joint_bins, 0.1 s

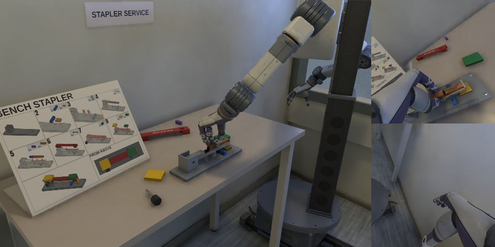R joints -56 -2 39 110 75 -50 -79, 100 -380 710, 0 0 -100, 97 26 0, 96, tips 15 -12 123, 21 106 124, 4 106 125, -13 107 122, -28 104 102. L joints 49 101 -103 74 0 36 78, 287 679 865, 0 -3 -100, -97 23 -1, 9, tips 15 -32 124, 24 -55 126, 6 -57 125, -10 -43 56, -22 -42 51. Torso joints 758. Base. Camera -40 1607 1339, 39 -84 -38, -91 -42 0

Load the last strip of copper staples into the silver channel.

128 128 128 128 128 128 128 255 128 128 128 128 128 128 128 128 128 128 128 128 128 128 128 128 128 127 129 129 127 127 0 128 128 128 128 128 128 128 128 128 128 128 128 128 128 128 128 128 128 128
